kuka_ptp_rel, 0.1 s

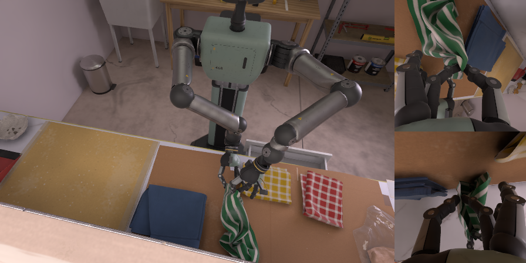R joints 89 -7 -120 93 -70 -60 103, 593 84 936, 84 6 -54, -5 100 3, 0, tips 0 -9 146, 23 78 145, 0 7 148, -23 84 143. L joints 104 39 -109 92 -48 9 -97, 664 117 1051, 31 -40 -86, 33 -80 50, 0, tips 0 13 144, 23 -77 146, 0 -4 145, -23 -78 145. Torso joints 786. Base. Camera 1103 48 1979, -59 -13 -79, -22 98 1

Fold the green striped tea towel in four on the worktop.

R: PTP_REL {A1 1.78, A2 1.14, A3 -0.33, A4 2.00, A5 1.57, A6 1.90, A7 -3.25}
R: GRIP(0.3)
L: PTP_REL {A1 0.04, A2 0.07, A3 -0.01, A4 -0.06, A5 -0.04, A6 0.09, A7 -0.11}
L: GRIP(0.0)
